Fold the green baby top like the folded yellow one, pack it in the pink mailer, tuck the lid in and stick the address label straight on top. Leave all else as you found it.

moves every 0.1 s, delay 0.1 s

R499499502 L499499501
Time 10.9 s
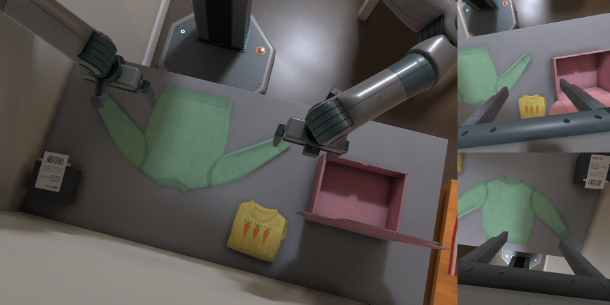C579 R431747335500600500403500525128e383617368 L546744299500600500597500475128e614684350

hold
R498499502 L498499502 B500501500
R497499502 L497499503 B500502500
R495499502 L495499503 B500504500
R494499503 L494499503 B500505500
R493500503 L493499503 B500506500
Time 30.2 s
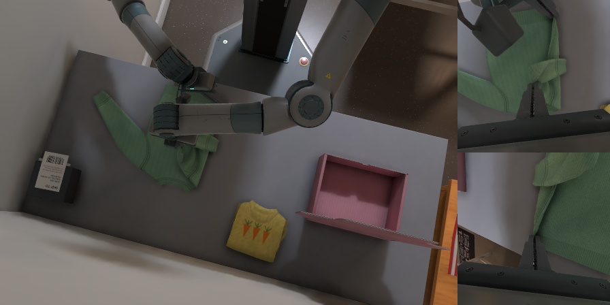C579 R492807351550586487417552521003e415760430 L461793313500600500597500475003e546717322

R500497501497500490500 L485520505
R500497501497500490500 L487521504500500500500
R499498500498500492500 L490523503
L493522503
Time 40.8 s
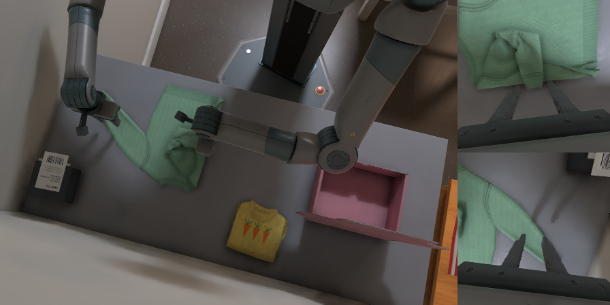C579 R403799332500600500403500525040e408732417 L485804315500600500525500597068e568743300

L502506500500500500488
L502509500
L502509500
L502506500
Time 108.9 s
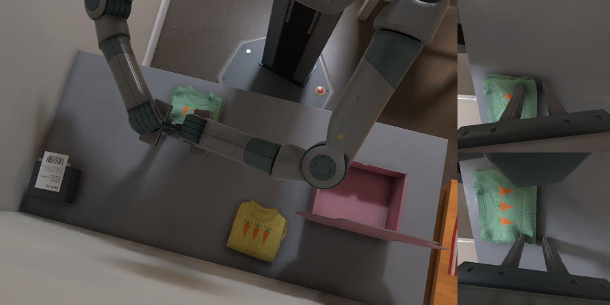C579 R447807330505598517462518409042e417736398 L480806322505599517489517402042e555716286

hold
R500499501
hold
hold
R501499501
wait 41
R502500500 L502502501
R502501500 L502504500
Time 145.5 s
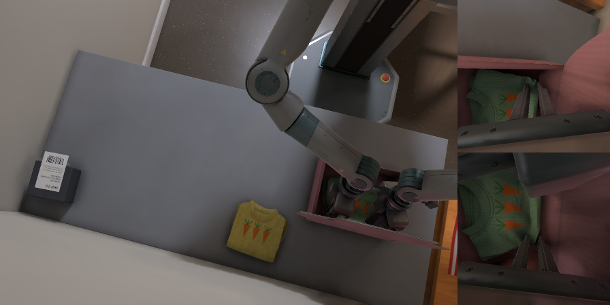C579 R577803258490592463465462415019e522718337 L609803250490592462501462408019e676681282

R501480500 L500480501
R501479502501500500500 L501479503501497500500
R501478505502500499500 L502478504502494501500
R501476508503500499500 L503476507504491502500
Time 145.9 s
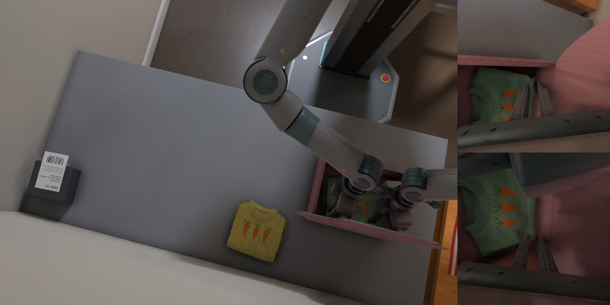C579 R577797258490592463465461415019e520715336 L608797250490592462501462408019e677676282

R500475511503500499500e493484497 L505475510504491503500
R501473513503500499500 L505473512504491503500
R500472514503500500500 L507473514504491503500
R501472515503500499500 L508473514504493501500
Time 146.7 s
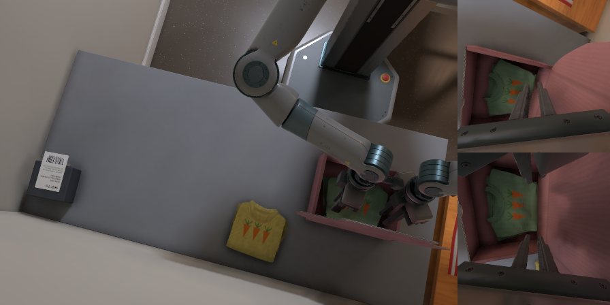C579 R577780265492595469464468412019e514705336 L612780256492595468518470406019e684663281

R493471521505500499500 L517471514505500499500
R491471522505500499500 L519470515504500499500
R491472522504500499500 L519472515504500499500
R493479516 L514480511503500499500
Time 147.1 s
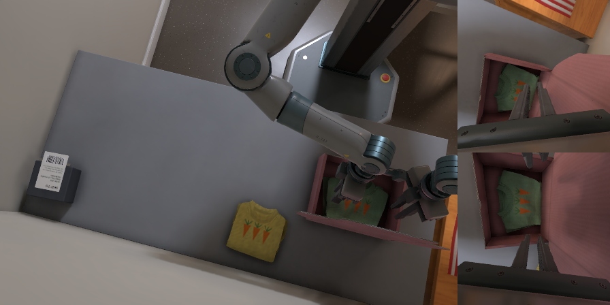C579 R575771272493596474464474411019e509700338 L617770261493596473517475405019e691655282

hold
R499496503501500500500
L501499501
hold
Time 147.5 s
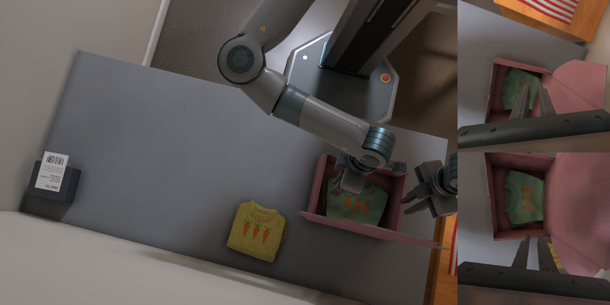C579 R573765276494597476464476410019e506697339 L621765263494597476517477404019e695651283

hold
R498507494499499501495 L499507493499504499495
R496516486498499501491 L497515485498508498491
R494524480498498501500 L495523479497511497500
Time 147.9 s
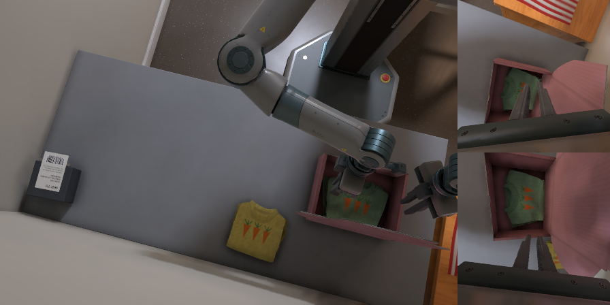C579 R573766275494597477464476410014e506697339 L621766263494597476516477404018e695651283

R494526479497498501497 L495525478496511498500
R495525481497498501500 L496525480496511498500e485519497
R496525485496498501495 L497525483496511498490
R497524488 L497525487496512498500
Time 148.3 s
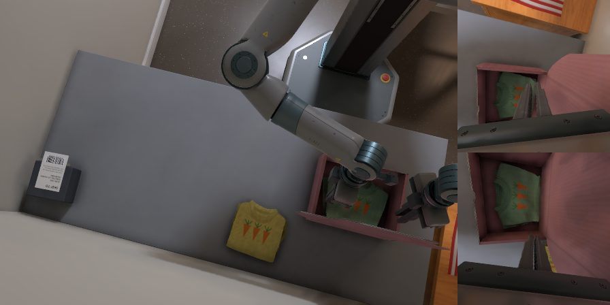C579 R570774268493596474466474410004e509701338 L619774255494596474504474404010e691657282

R497525491497499501500 L498526491496511498500
R498526494498499501500e507512499 L499527494497508498500
R499527496e507512499 L499527496498505499500
R500528498 L500528498
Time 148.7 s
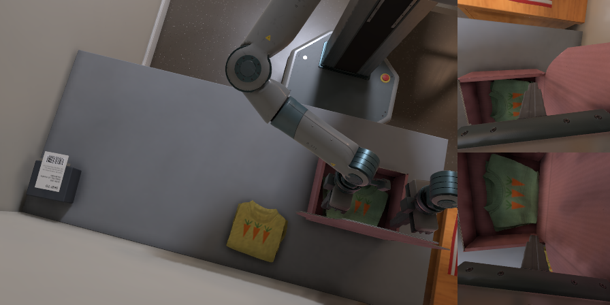C579 R569783264493596471468471410000e511706339 L618783251493595471491470405000e687663281

R500529499 L501528499499502500500
R500529500 L501528500
R500527500 L501528500499502500500
R500526500 L501526500
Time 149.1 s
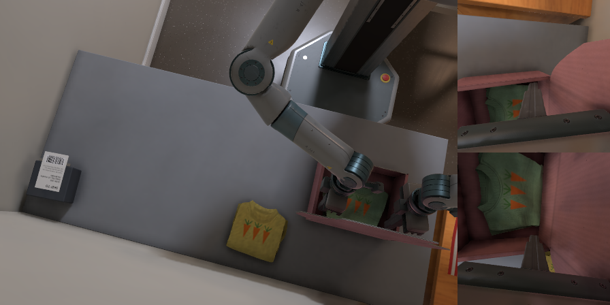C579 R569793263493595471468470410000e513710339 L618793250493595470488469406000e685671281

R500524501 L501525500
R500522501 L500522500500501500500
R501520502 L500521502
R501517502 L501516502
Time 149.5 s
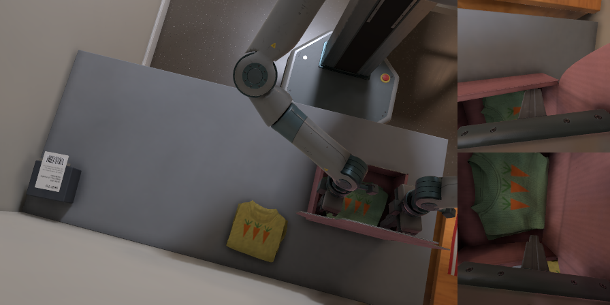C579 R569802263493595471468470410000e515715340 L618802250492595470487469406000e684678281

R502513503 L501513504
R503508505 L502507505500499500500
R504504508 L502503509500498500500
R505500512 L503501513500497501500
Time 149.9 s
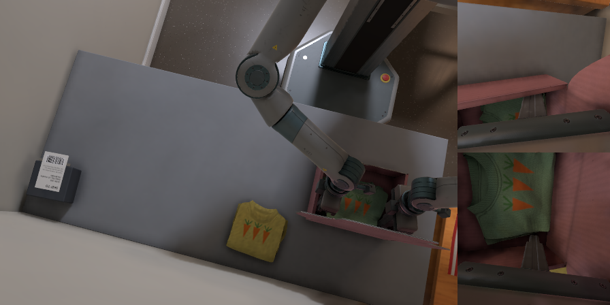C579 R570807264493595471468470410000e516718341 L619807251492595470486469406000e683682282

R506499516 L504500517500497501500
R507499518 L504500519500497501500
R507499518 L504499519500497501500
R506499517e497500502 L503499518
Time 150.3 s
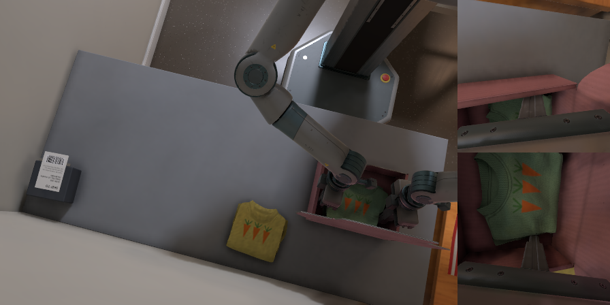C579 R571807268493595471468470410000e515719342 L620807255493595470490469405000e684682282

R505499516 L503499516
R505499515 L503499515500499500500
R505499515 L504499515500498500500
R505499514 L504499514
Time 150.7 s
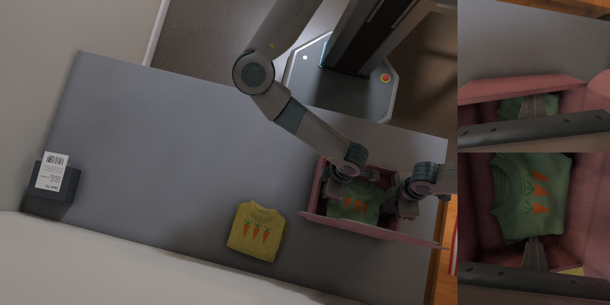C579 R573807273493595470468470410000e514719343 L620807261492595470492469405000e686683282

R505499514 L503499515500498501500
R504499513 L503499514
R504500513 L504499514
R504499513 L503499513500499501500
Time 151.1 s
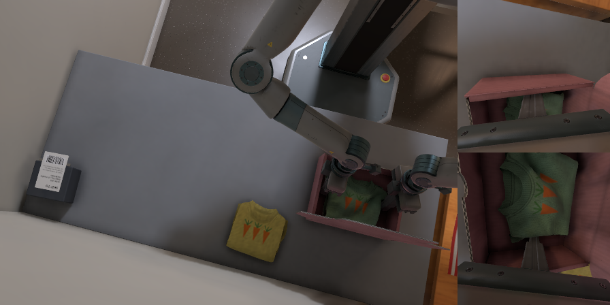C579 R575807278493595470468470410000e513720345 L621807265493595469494469405000e687684282

R504499513 L503499512
R504499512 L503499513501498500500
R503499511 L503499512
R502499508
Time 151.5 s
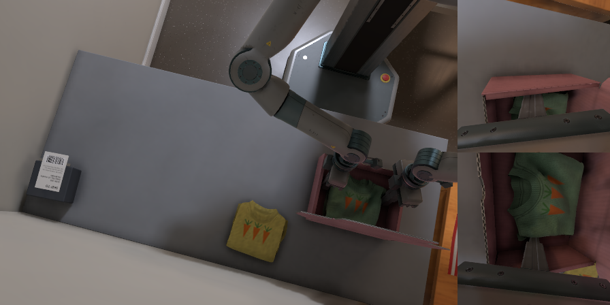C579 R576807282493595471468470410000e512721346 L622807269492595469495469405000e689684282

R501499505 L501500505
hold
hold
hold
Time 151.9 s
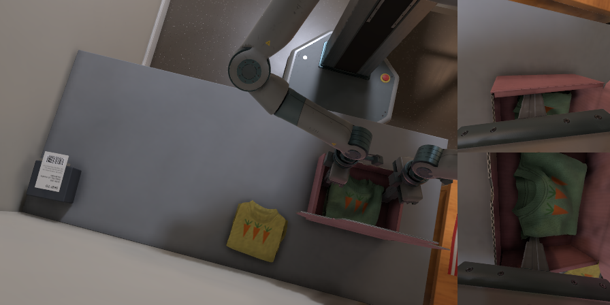C579 R576807283493595471468470410000e512721347 L623807271493595470496470405000e689685282

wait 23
R499498502 L502498501
R497497503 L503497501
R496495504 L504495502
R497493503 L503493502
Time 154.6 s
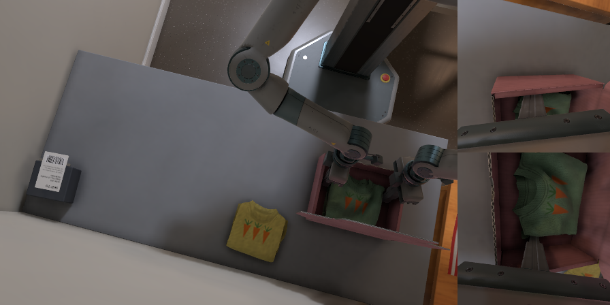C579 R576807284493595471468470410000e511721347 L623807271493595470496470405000e689685282

R498488503 L503488502500498501500
R499483502 L502483502500497501500e502488499
R499475502 L502475502500496501500e505480498
R500469502 L501469502500496501500
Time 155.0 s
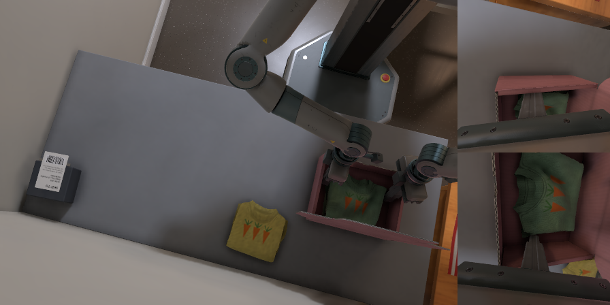C579 R575803284493595471468470410000e509720347 L624803271493595470498470405000e691682282

R499466502 L501466502500496501500
R500464502500500499510 L501464501500496502510
R499465501499499496507 L502465500502496504507
R498467502499497491507e480481509 L503466501504495506509
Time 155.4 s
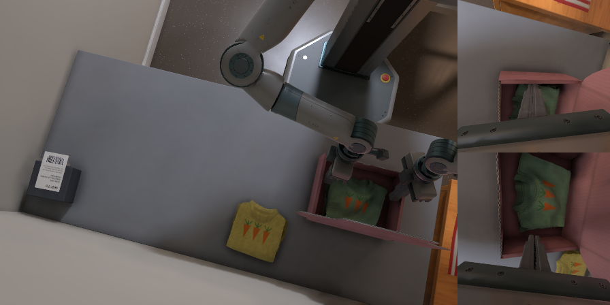C579 R575792285493595470468470410010e507715346 L624792272492595470503470405011e693674281

R495468501499496488500 L505467499505495507500
R492467501499496486507 L506467498505494508504
R488467501499496485500 L508467497506494508500
R485466501498496485504 L510466495506494508504
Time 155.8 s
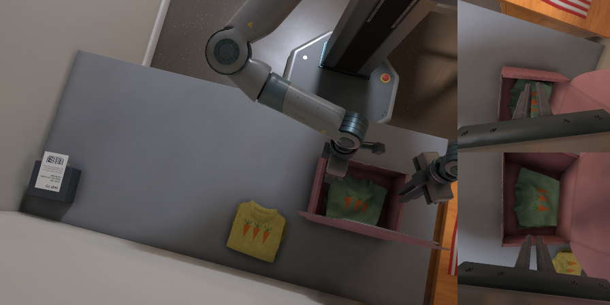C579 R573782285507595469468473409012e499708351 L626781271486596474511475404012e702667282

R481466501498496485500 L512466493506494508500
R479466502499496485504 L514466492505494508504
R476465501499496485500 L515466491505494508500
R476466501499496486500 L516467491505494508500
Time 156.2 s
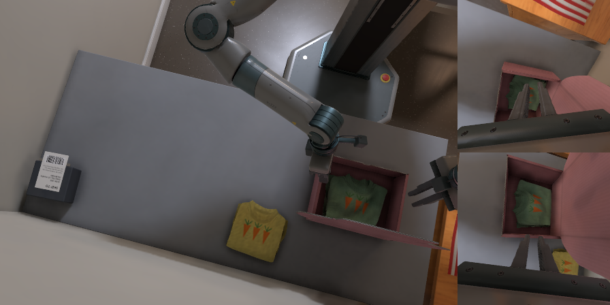C579 R567770285525592469468477408020e488703361 L630770268479596479520483403020e714660284

R482476500499497490500 L511476493
R490486500
hold
L501499500
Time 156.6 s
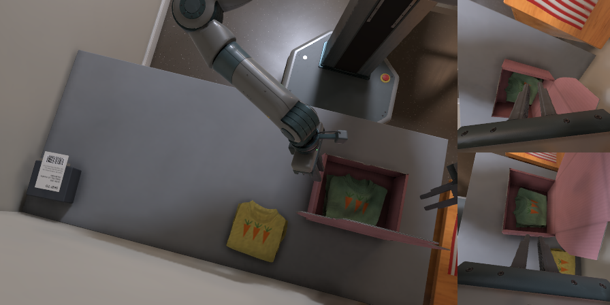C579 R561763285535588469468480407020e481698370 L633763266474595482525488404020e723656288

hold
hold
R501499502
hold
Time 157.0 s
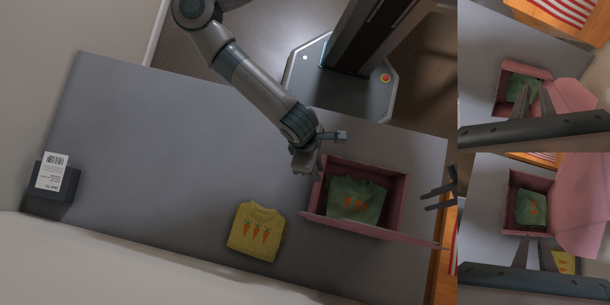C579 R561763285536588469468480407020e481698370 L633763266474595482525488404020e724656288

R501500503 L501499502e496499499
Le496499499
hold
hold
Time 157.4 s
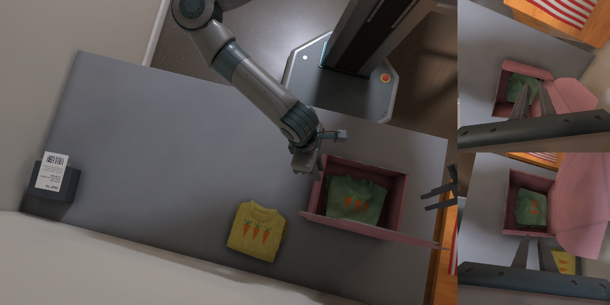C579 R561763285535588469468480407020e481698370 L633763266474595482525488404020e723655288

R508505491500501505496 L492505496498503497496
R514511481501503509492 L484511490496507494492
R520517474501504513500 L477517485495510492500
R519520472501504514489 L476520483494511491497
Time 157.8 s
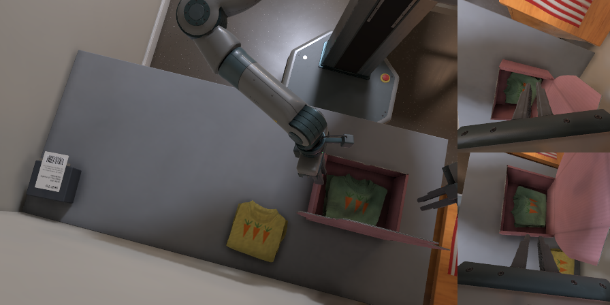C579 R563765282530590469468479408020e483699366 L630765264477595480520485403012e719655287

R517521475501504515500 L478521484494510491500
R515522478501504515500 L481522487493510491500
R512523482501504515500 L484523489493510491500
R509524484500504515491e537506465 L487525490493511491492
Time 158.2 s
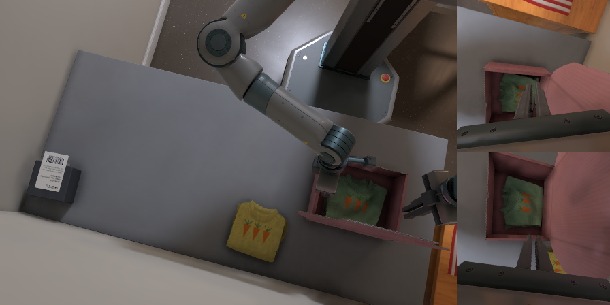C579 R569773273513594470468475409009e495702352 L623773259485596477507477403008e704658283

R505525488500505515500 L491526492493511491500
R502527491501504514500 L494528493494510491500
R500530495501503510500 L497530495495508494500e474519498
R500533497 L499533497
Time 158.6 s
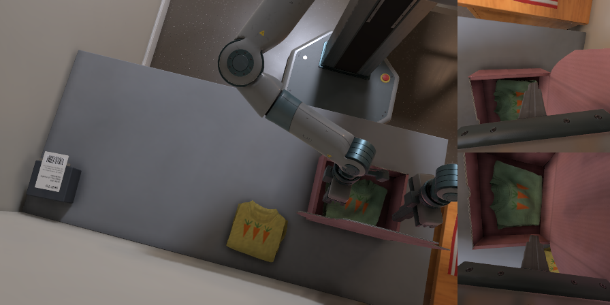C579 R571782269496595470468471410000e506704342 L620782256492595471492471405000e693663281

R499537499 L500536498499503499500
R500538499 L501539499500502499500
R500538499 L500537499
R500534499 L501534499499502500500
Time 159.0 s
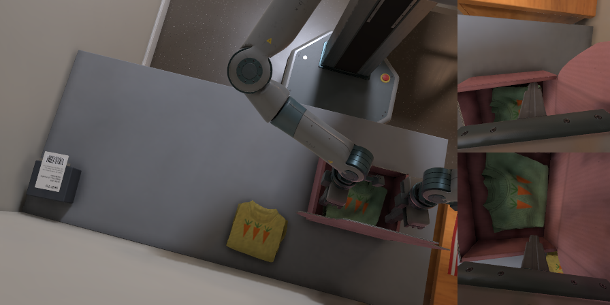C579 R570794268493595471468470410000e511710340 L619794254493595470487470406000e687671281

R501529501 L501529500
R501524502 L501524502499501500500
R501518502 L501518503
R502513503 L501513504
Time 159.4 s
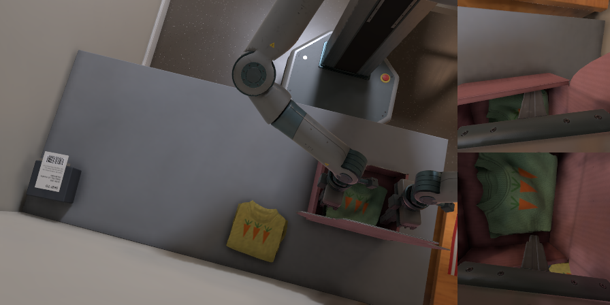C579 R570805267493595471468470410000e514716341 L620804254492595470486469406000e685679281

R503508505 L501507505500499500500
R505504508 L501504509
R507500512e500501500 L502501514500498501500
R508499516e499501501 L502500518
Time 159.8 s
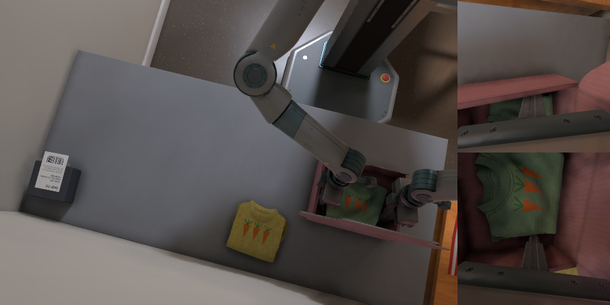C579 R572808269493595471468470410000e515718342 L620807256493595470487469406000e685682282

R509499519e499501501 L503499520500498501500
R509499519 L503499521500498501500
R508499518 L503499520
R507499517 L503499518
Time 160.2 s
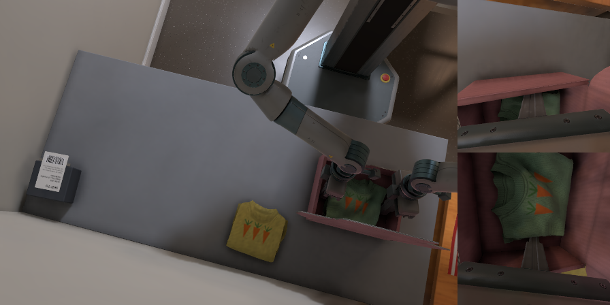C579 R574808275493595470468470410000e514718343 L621807262492595470489469406000e686683282

R507499516 L503499517500499500500
R508500516 L503499517500498500500
R507500516 L503500517
R507499516 L503499516500498501500
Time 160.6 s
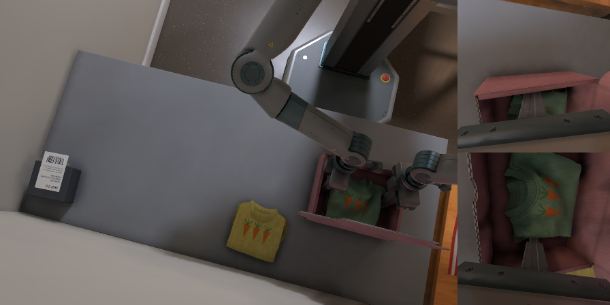C579 R577808280493595470468470410000e513719344 L621807268493595469491469405000e688684282

R506499514 L503500515
R507499513 L502499514
R506499512 L501500514501499500500
R506499512 L500499513
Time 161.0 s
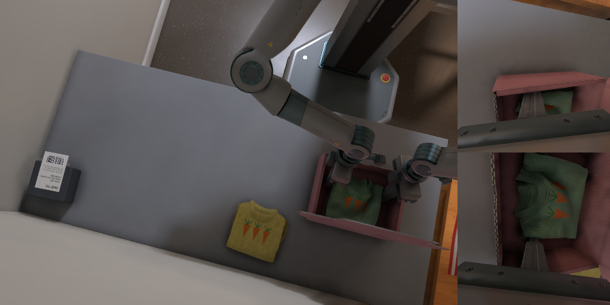C579 R579808284493595470468470410000e513721345 L622807272492595469493469405000e689685282

R506499510 L500499512
R505499508 L500499509
L500499506
R502499503
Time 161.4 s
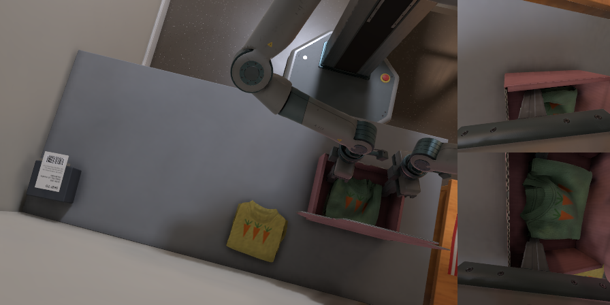C579 R580808287493595470468470410000e513722346 L622807276493595470493470405000e689686282

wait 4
R500499500
hold
hold
hold
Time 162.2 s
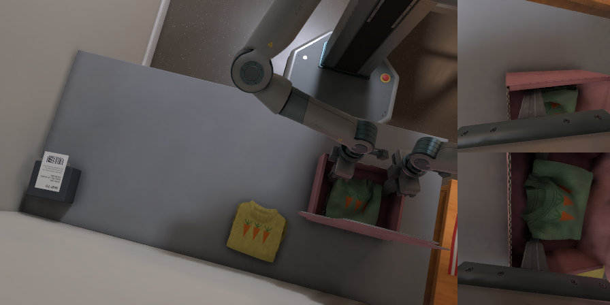C579 R581808287493595471468470410000e513722346 L622807276493595470493470405000e688686282

R498498501 L502499500
R496498502 L503498500
R493497503 L506498500
R491497503 L507497500
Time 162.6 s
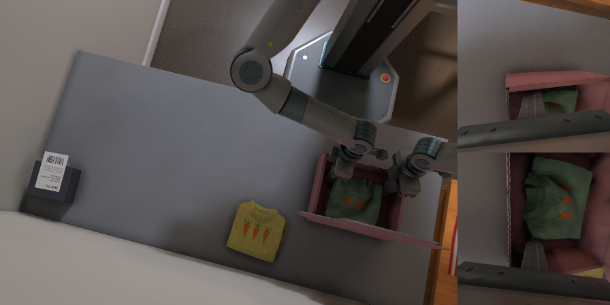C579 R580807287493595471468470410000e512722346 L623807276493595470493470405000e689686282

R491496503 L507496499
R492495503 L506494499
R494490502 L505490499500498501500
R496484500 L503485499500496501500
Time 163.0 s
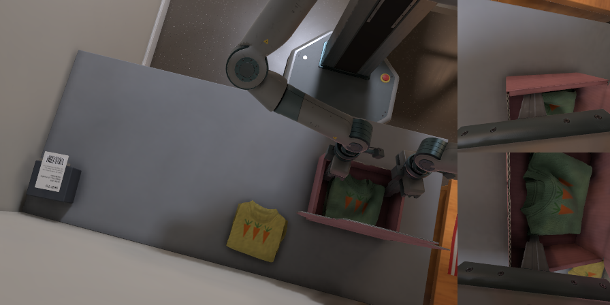C579 R577806288493595471468470410000e510721348 L625806275492595470493470405000e691685282

R497476499 L502476498500495502500
R498469497 L500469497500495502500
R498464497e494479492 L501463496500495502500
R498462496500500500510 L501462496501494502510
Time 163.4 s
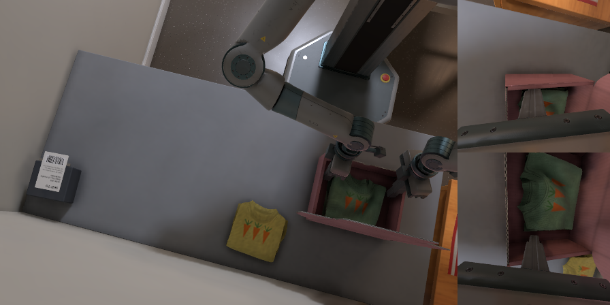C579 R576799287493595470468470410000e508717347 L625798274492595470499470405000e694681281

R497463497499499496507 L501463495502494503507
R497465497499497491500 L502466496504494505504
R493467498499496487505 L504467495505494507500
R491467498499496486508 L505467495505494508500
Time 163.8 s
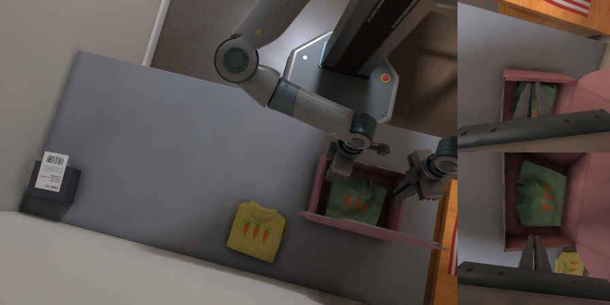C579 R575787286499595470468471410004e504710347 L626787273490595472507472404010e698672281

R487467499499496485500 L507466494505494508500e529476505
R485466499498496485504 L510467493506494508507
R481466499498496485500 L512466492506494508500
R479466500498496485504 L513466491506494508504
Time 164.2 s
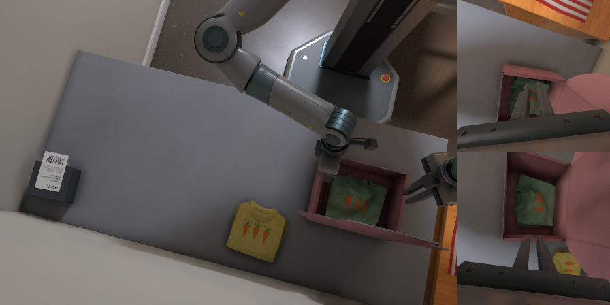C579 R570776285516594469468475409016e493705356 L628776270483596477516480403016e708664283

R476466501499496486500 L515465490505494508500
R475467501499496486500 L515467490505494508500
R482475500499497490500 L512477494
L506488497502498503500
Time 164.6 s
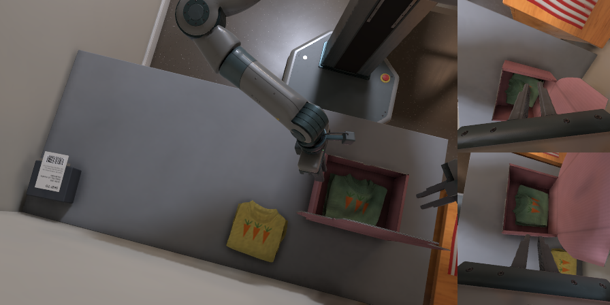C579 R562765285533589469468479408020e483699367 L633764267476595481524487404020e721658287

hold
L500499500
R500500501
hold
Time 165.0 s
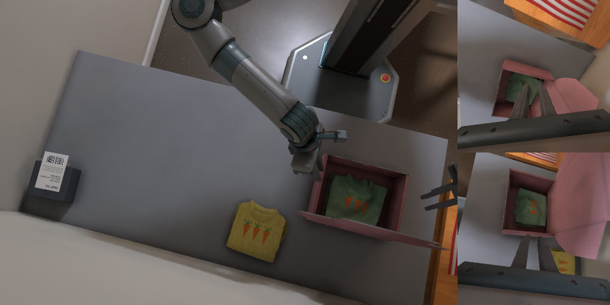C579 R561763285536588469468480407020e481697370 L633763266474595482525489404020e724657288

hold
hold
R501500502
hold
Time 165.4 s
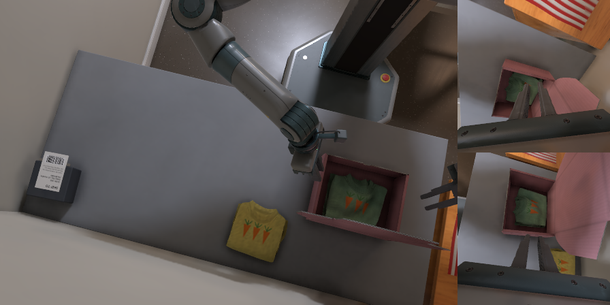C579 R561763285536588469468480407020e481697370 L633763266474595482525489404020e724656288

hold
R500499502
hold
hold
hold
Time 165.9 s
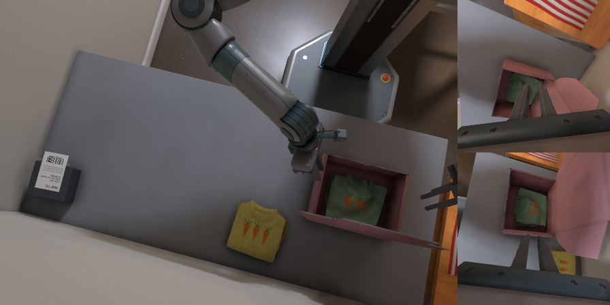C579 R561763285536588469468480407020e481697370 L633763266474595482525489404020e724656288

R498493501507514491500 L505498499505486505500
R496486501514528483500 L509497497511472510500
R494480501520540476500e494498511 L513496495516461513500e528513510
R495478500523543474500e494497510 L513495494518458514500e527512510
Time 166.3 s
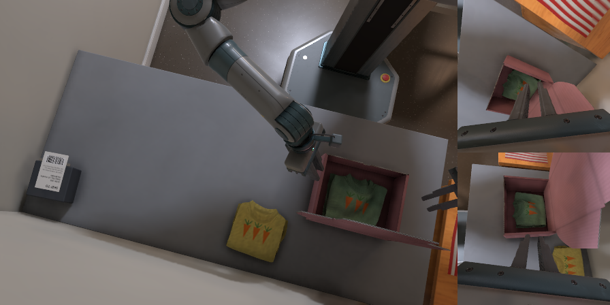C579 R560761285540587470450493414020e480698372 L635762265472595484543497410020e727658289

R495478499525543474500 L512494493519458513500e525511510
R495477497526542474503 L512494492520458513500e523512510
R497477495528541475500 L511495491521458512500e520512509
R497476494529540475500 L512495490522459511500e518509509
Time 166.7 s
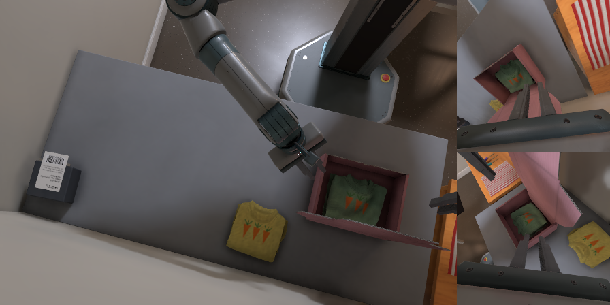C579 R558754285550582471419533451023e478696375 L639761263464593489578524443020e736662293

R498476493531539475500 L512494489523459510500
R498475492531539475500 L511494489524460510500
R499475491533538476500 L510492489526460512500
R499474491534537476500e502493493 L510493489528461514500
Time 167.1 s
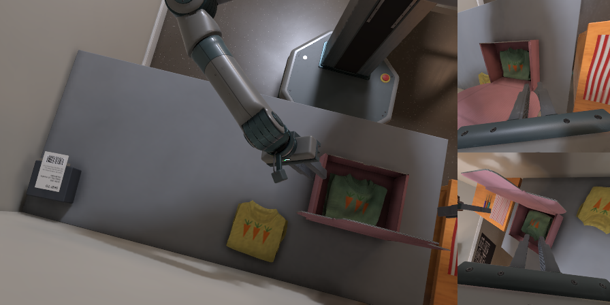C579 R557746282561575474424564507023e477696376 L643759259457590495590543493020e742665296

R501472489536535475500 L511491487530462516500
R502470485537534474500 L511491484532463516503
R503467480538533473500 L511490483535465515500
R503465476539532472500 L510490481537466513500
